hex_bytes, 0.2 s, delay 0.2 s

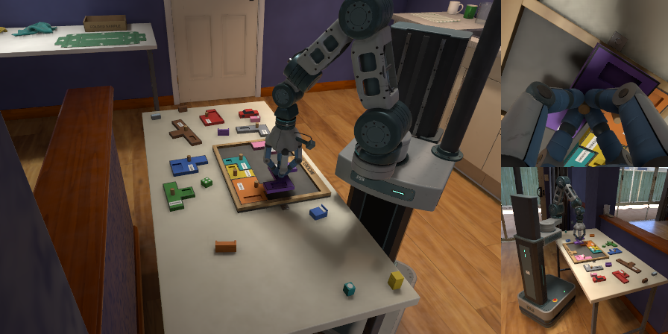R 114 643 943, -1 100 0, -100 -1 -3, 7, tips 0 -14 157, 13 0 157, 0 12 157, -13 0 158. Base. Camera 729, 1 56 83, 100 -3 0

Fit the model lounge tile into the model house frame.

7FD7FB858800800800FFF800800800800800800800800800800800800800800800
